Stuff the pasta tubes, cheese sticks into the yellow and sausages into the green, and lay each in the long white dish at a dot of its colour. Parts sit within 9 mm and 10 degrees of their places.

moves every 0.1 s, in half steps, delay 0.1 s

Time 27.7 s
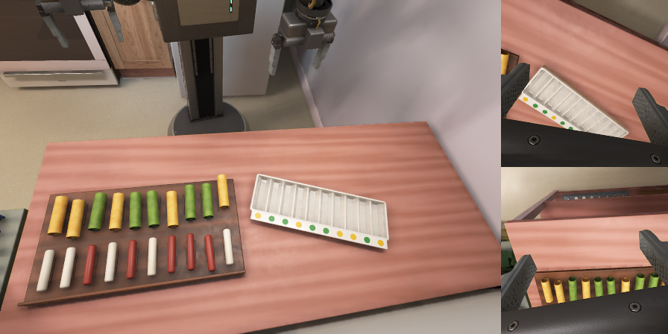C560 R419603390500600500595500531110e372535434 L540604382500600500595500531110e539546447

hold
B505500497
B518500490
B534499481
B547499474
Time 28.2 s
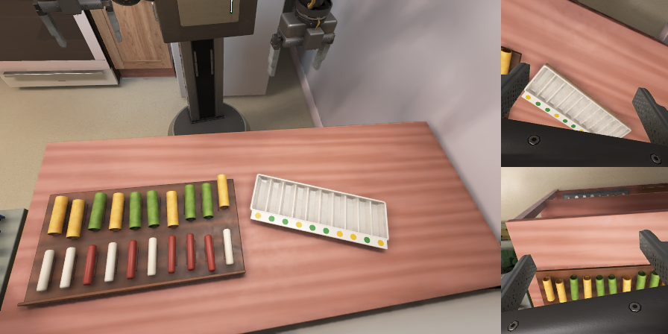C560 R418603388500600499596500529110e372535432 L539603378500600499595500530110e539546443

B552499472
L499504492 B550499474
R499498504 B541499477
B525500486
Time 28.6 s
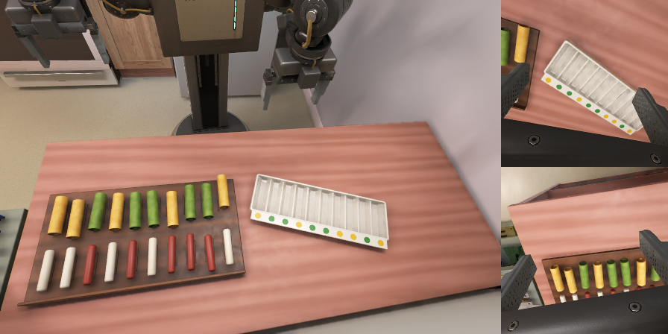C560 R414604370500600500598500522110e372536420 L534605351500600501597500522110e539546419

L500494513
hold
hold
hold
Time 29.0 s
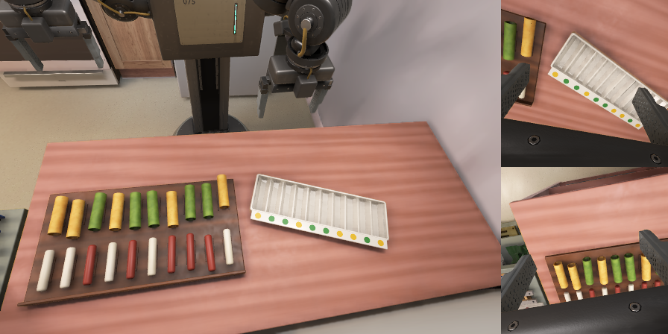C560 R413603369500600500598500520110e371535417 L533604347500600500598500521110e539546411

L499502494
hold
hold
hold
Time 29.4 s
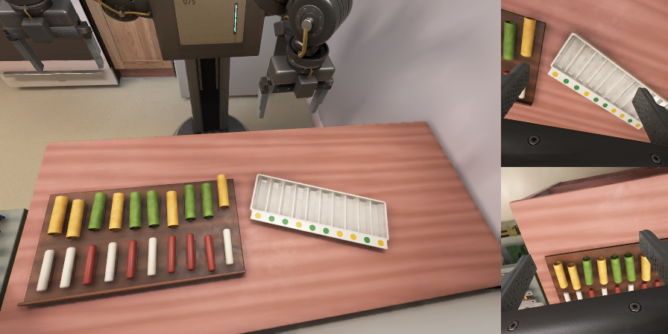C560 R413604368500600500598500520110e371536417 L533604347500600500598500521110e539546411

R502492497502494491460e497498508 L516506505500508500460
R502486487503488482460e490500513 L535516507501518498460e546484512
R496474469504478465460e472512511 L565536514503538500460e582478521
R487462460501468453460 L586548522501554498460e604478528
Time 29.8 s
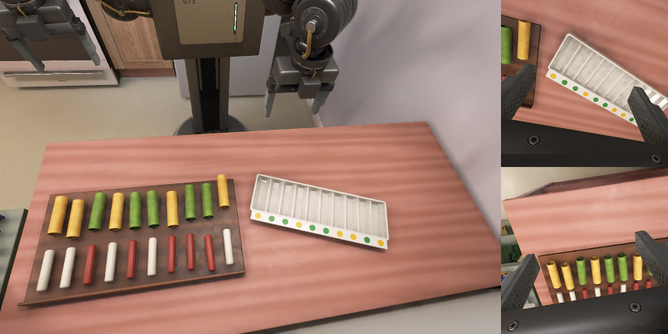C560 R413602367507600502596492525095e371535418 L536606348501600501599499513092e542546412

R463450452492460441460 L601556532498568499460
R436446452481454436460 L603556536496578499471e633498536
R403452459467454435471 L600552540491582498500e643512540
R381466475456456439500 L593546543487582498500e644520548
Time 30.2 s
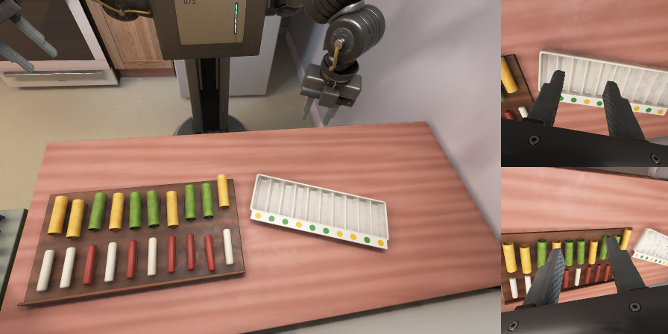C560 R405593358544590502577461550037e360542420 L555616354501600499595498469041e564543418

R365488496445460446500 L592542547482580494500e643526560
R359514514442462451500 L591538552479580492500e635526574
R371548528437464455500 L594538558477578488500e632536584
R389578534435466456500 L595540564478578483500e627544594
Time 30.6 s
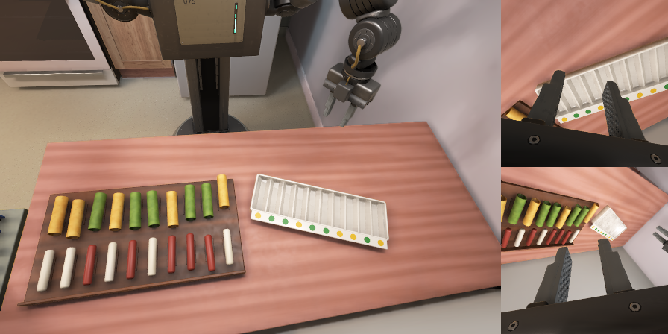C560 R380592358573567490545462581030e342556430 L572625362502599486566489426041e590547429

R428606526433466459500 L599548572480578477500e625560597
R466616512433466462500 L598556576485574474500
R506608492439468469500 L583564565492566474500
R531586479447472477500 L565562547498556473500
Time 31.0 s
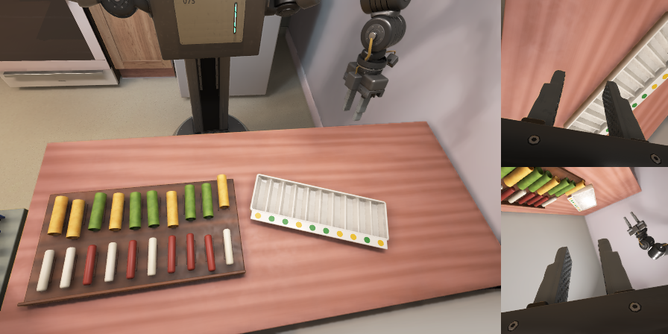C560 R367611362591538485519493598030e326585438 L590634376505596472520472406041e614557447

R544570468453476482500e495590466 L550560530501548476500
R563570453446474485500 L539558502502554471500e522540497
R588568433435470486500e521580416 L525554464500564467500e510540467
R607560415432468491500e541576373 L503536420495572464500e495536434
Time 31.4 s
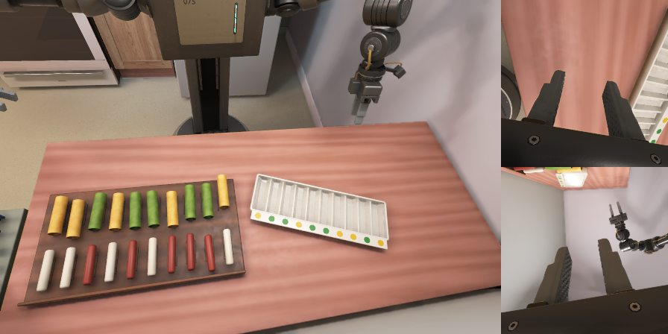C560 R376624355597522491503526597030e324605432 L599645380511594469481471406041e622566454

R615550401434470498500e561556353 L486520386492572464500e479524422
R618534396436472509500 L464500365490572467500e468522413
R623524400436474519500 L448484360489574469500e456512412
R624514403436476529500 L428472363487576470500
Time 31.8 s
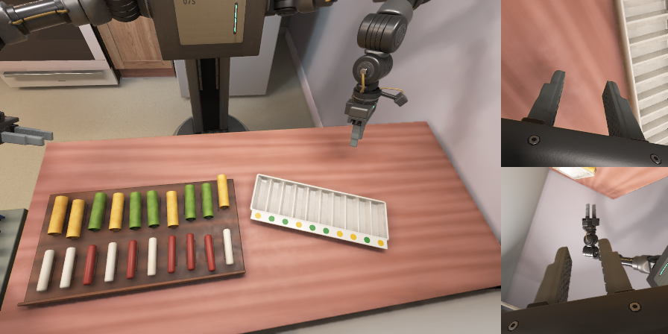C560 R398633336598520502485564576030e334616407 L596648359515590458435477427041e619571440

R625512401435478539500 L414468368487578470500
R624510403438478549500 L398466376488578473500
R620508408441478558500 L386466386490578477500
R615506417446480565500 L381470402492576481500e429488439
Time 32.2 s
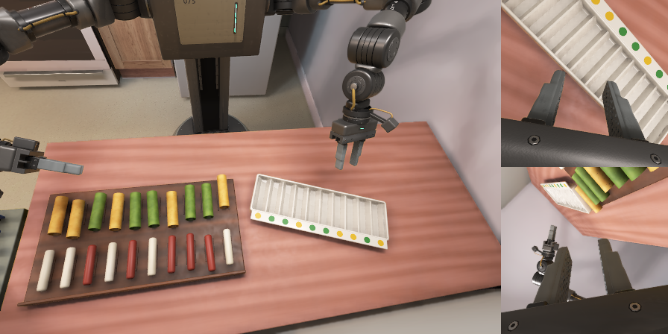C560 R422636318589546504457580541030e352606384 L580643335507584447405489470041e608571424

R613504427447484570500 L383472419493572482500
R610506440450486573500 L405478443492556487500
R609506452452488574500 L427482465494540491500
R613508467452490574500 L459490481497522498500
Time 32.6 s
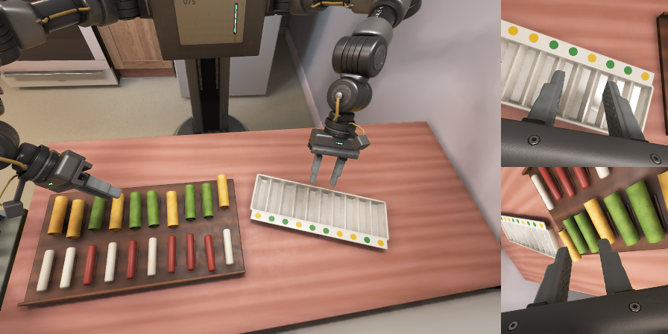C560 R443637305560580492421560509030e376590371 L560639320493582443401499512041e596569414

R620508480450492573500
R621508496451492565500e636436492
R620506508451492555500e636440502
R596506515459492541500 L499498502
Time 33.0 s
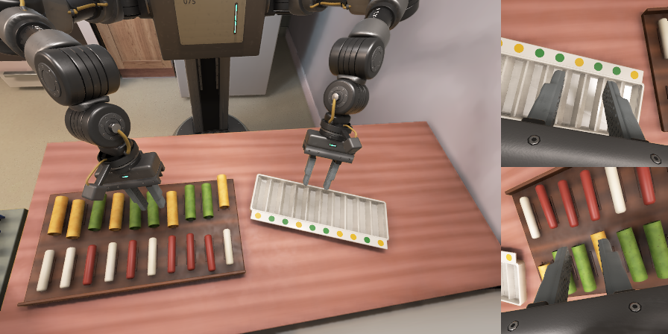C560 R465638302521592467402519490030e402578366 L557638319489582444402500518041e593569412

R570504517470494527500
R537502511482498514500
hold
hold
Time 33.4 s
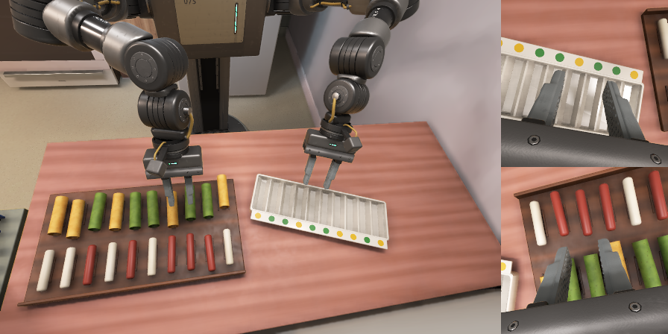C560 R477638304507586450401500485030e418572367 L556638319489582443402500518041e593569412

hold
hold
R508510499
R522522494
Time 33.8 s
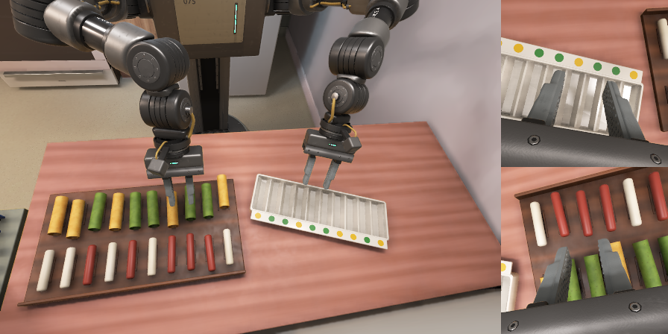C560 R477638304507586450401500485030e419572367 L556638319489582443402500518041e593569412

R542546487
R561564479
R578580473
R583586473
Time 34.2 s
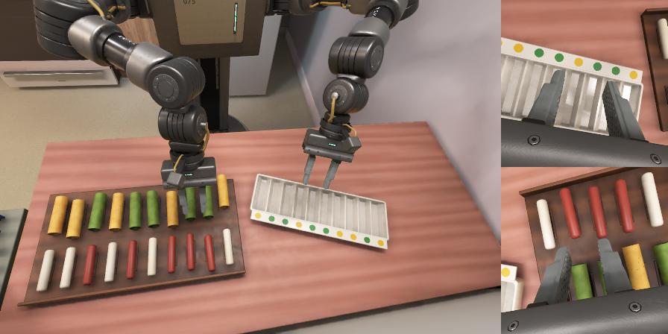C560 R485648301507586450401500486030e426577366 L556638319489582443402500518041e593569412

R582584474500500500500
R575576477
R557558481
R538538489
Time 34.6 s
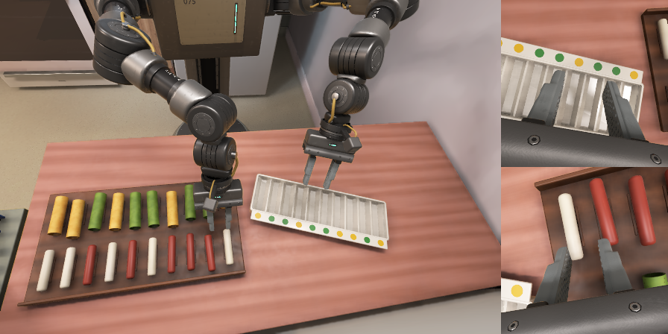C560 R500663297507587451401500486030e445590366 L556638319489582443402500518041e593569412

R518516493
hold
hold
R499500502
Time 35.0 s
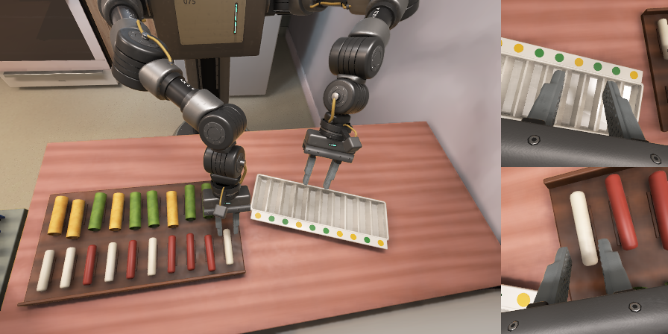C560 R504666296507587450401500486030e452595368 L556638319489582443402500518041e593569412

hold
R500500500
R500508500
R499524502
R499538502
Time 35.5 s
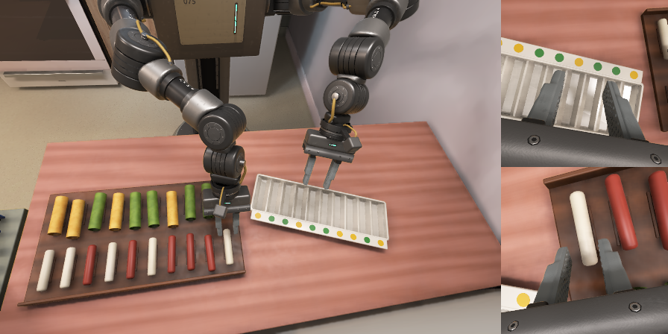C560 R504667295507586450401500486030e452595367 L556638319489582443402500518041e593569412

R499544502
R499538502
R499522502
R499510502501500498485
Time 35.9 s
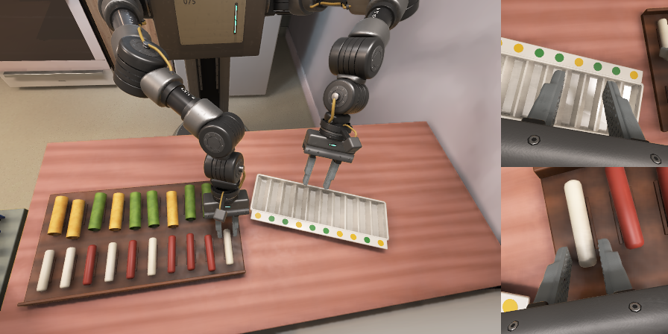C560 R504674296507587450401500486030e452599367 L556638319489582443402500518041e593569412

hold
R500500500
hold
hold
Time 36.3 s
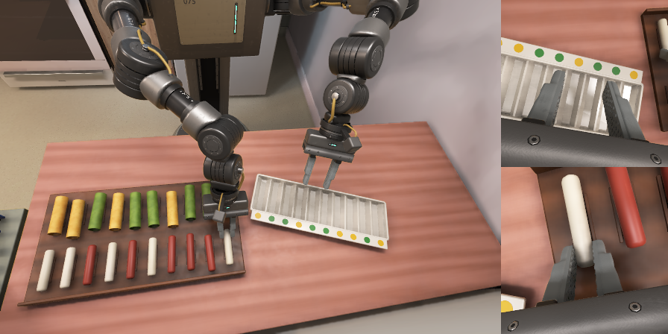C560 R503675296508587451401501486018e451600366 L556638319489582443402500518041e593569412

hold
R500490500
R500474500
R499456514
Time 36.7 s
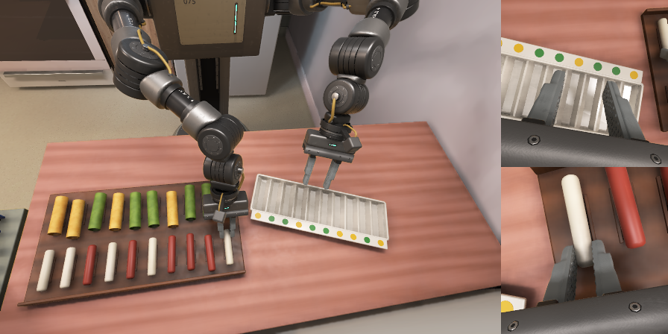C560 R503675296508587451401501486018e451600366 L556638319489582443402500518041e593569412

R499444542
R498450576
R497470610e454446495
R494490634
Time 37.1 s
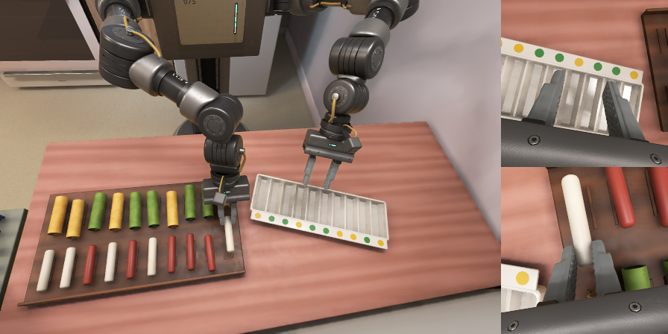C560 R503665305508587451401501486018e446592366 L556638319489582443402500518041e593569412

R496498642e475458504
R496500642502500501500e495450514
R496502635e516440525
R495502616e525446526
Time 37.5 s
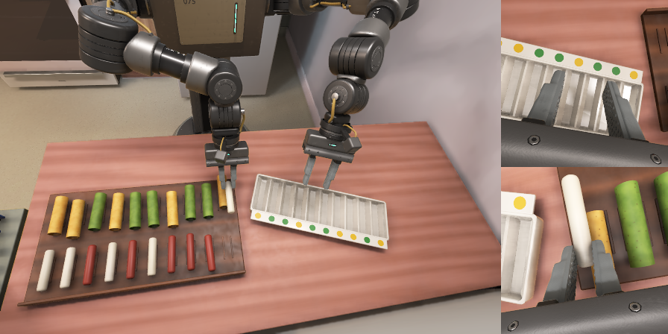C560 R503665331508586450401501485018e441584366 L556638319489582444402500518041e593569412

R496502585e525452526
R497502550502500501500e520466520
Re513480512
hold
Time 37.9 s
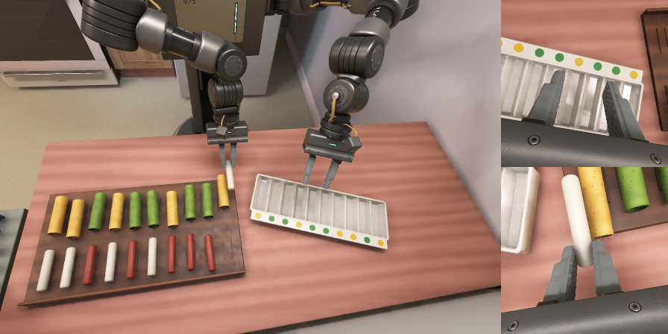C560 R502665345508587450401500485018e445574371 L556638319489582443402500518041e593569412

hold
hold
R495500514 L499502502500508500500
R487500528 L496504502498516499500
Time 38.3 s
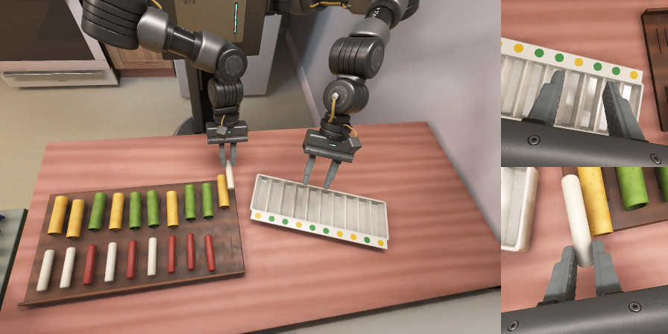C560 R502665345508587451401500485018e446574372 L556638319489582443402500518041e593569412

R473498555 L494508505498526499500
R465502573500502500500e509464522 L491510506500532500500
R463522575e523474522 L491512508500536500500
R471542558e530498513 L490512507500538500500
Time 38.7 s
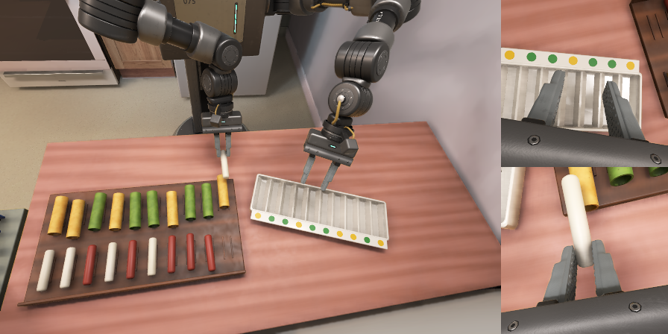C560 R497665356508587451401501486018e445571373 L555640319480582446406500535041e596571413

R485548534 L491514508500538500500
R494542511 L491516506500538500500
R499524492 L491514506500536500500
R502510481 L490512507500538500500
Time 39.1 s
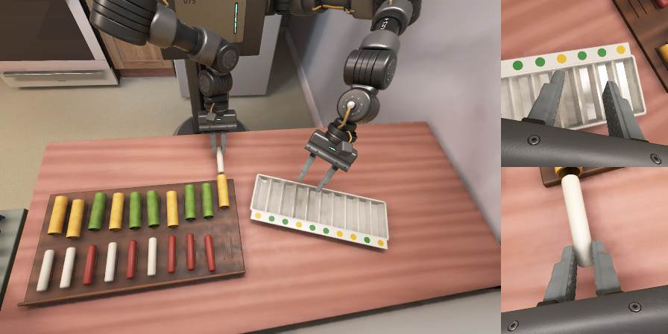C560 R494674361507587451401500486018e450572374 L553642321468582452418501557041e598573413

R504500468 L490510510500538500500
R507500458 L490512510500538500500
R507500448e476518485 L491514508500536500500
R505500446e476520485 L491514508500536500500
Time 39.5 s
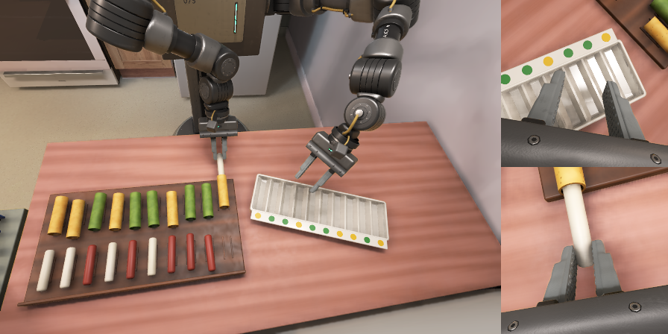C560 R495674355507587451401500486018e448575372 L552644323457582462434501575041e598576412

R507500448 L491512508500536500500
R507498450 L491512508500538500500
R506498459 L491512508500536500500
R503496470 L493514510500536500500
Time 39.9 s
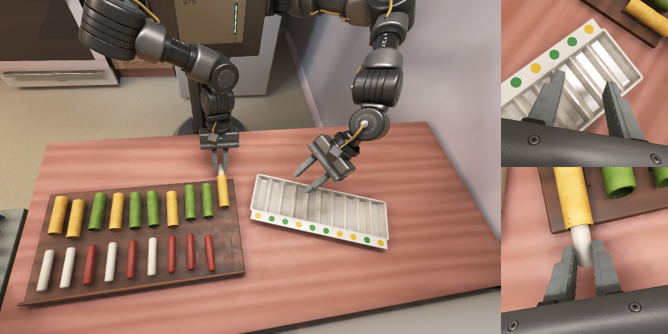C560 R497674345507587451401500486018e444578369 L550647324449582473454501589041e595578409

R500482483 L493512510500536500500
R502464494 L494512511501538498500
R508440496500492500500 L493512510501538498500
R516432492500480500500 L493512510500536500500
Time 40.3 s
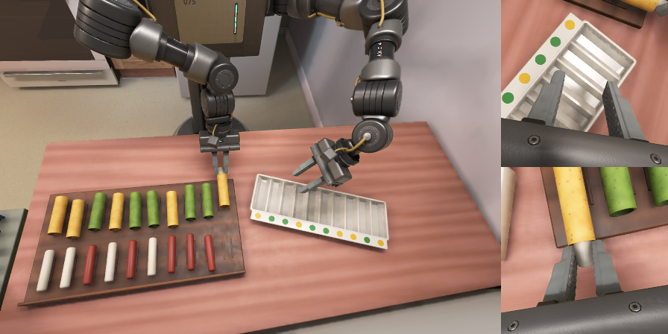C560 R497670342507587451401500486018e442577369 L549649326444582486477500597041e591579405

R529446482500460500500 L494512508500530500500
R541474476498444499500 L497508508500524500500
R548492473498434499500e460508487
R550496473498432499500 L499502502
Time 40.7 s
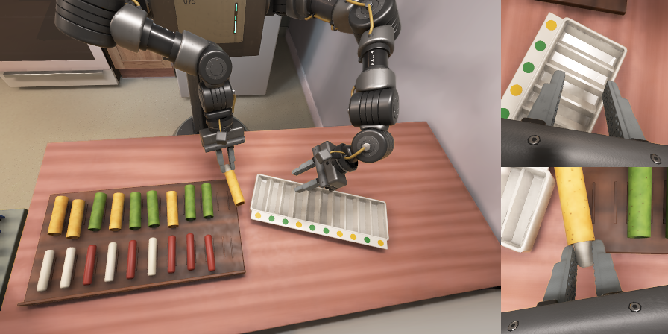C560 R503662339520587455409500460018e436572370 L548651327443582497496500600041e585581401

R549494475500430500500
R550494477501432498500
R548496476501430498500
R548496473500430497500
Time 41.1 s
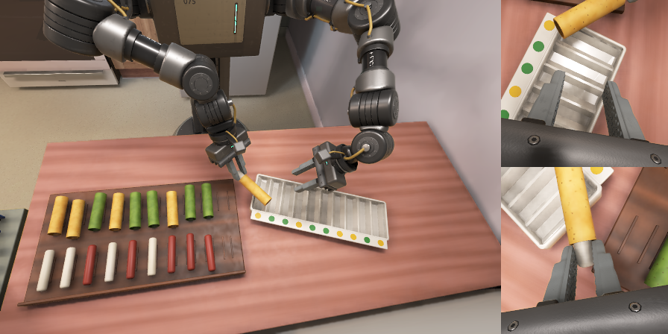C560 R512661334538587468435500424018e430575367 L548651328443582498496500600041e584581401

R546496475498430499500
R547496478498432499500
R544494481498434499500
R539496482498440499500
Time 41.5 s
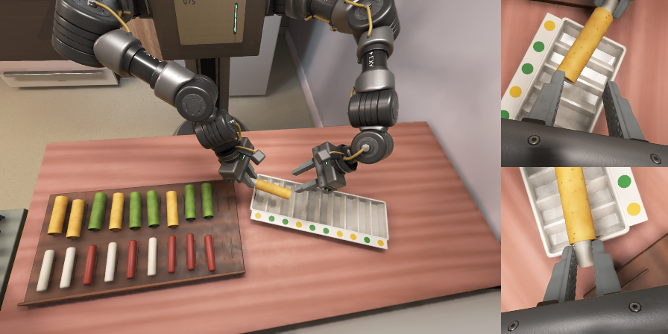C560 R521660329548587488475501403018e433580366 L548651327443582498496500600041e584581401

R529496484498454499500
R520498490500468500500
R508498496500484500500
hold
